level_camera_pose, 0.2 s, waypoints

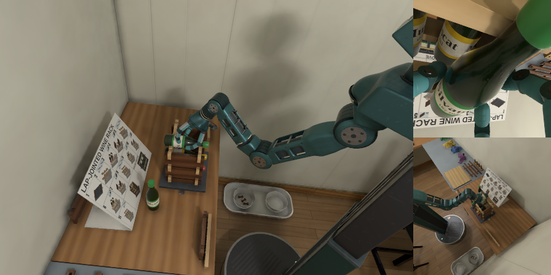R -22 774 731, -52 77 -36, 3 -41 -91, 51, tips 0 -51 152, 23 13 150, -20 12 149. Base. Camera 1026, 7 71 70, 100 -10 0
R495694433448577464503459409051t500500500i500500500m500500500 B500500500

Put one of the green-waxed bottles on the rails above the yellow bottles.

R495694433447577464503459409062t500495500i508505501m490506502 B500500501
